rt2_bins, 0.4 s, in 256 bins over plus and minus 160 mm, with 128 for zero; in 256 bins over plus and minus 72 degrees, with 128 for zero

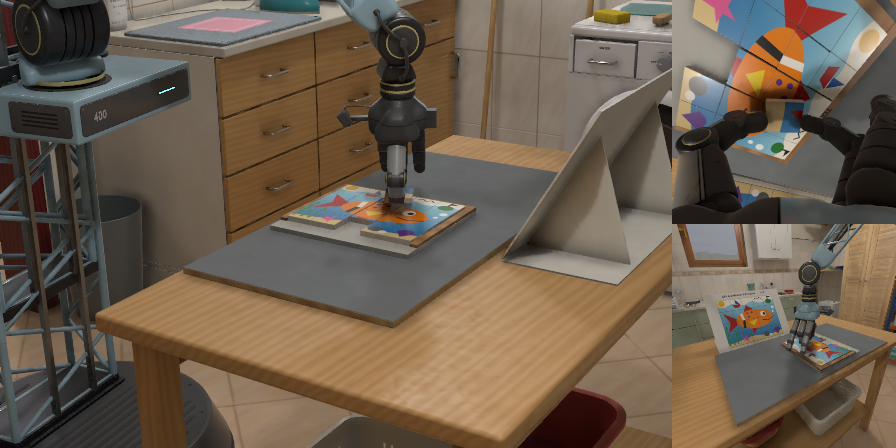R 681 104 58, -2 7 -100, -34 94 7, 39, tips 0 -32 158, 30 115 165, 0 30 160, -30 114 166. Camera 1407 -1544 667, -43 83 -35, 89 45 -3

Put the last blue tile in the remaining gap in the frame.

0 105 61 128 130 129 90 214 128 128 128 128 128 128 128 128 128 128 128 128
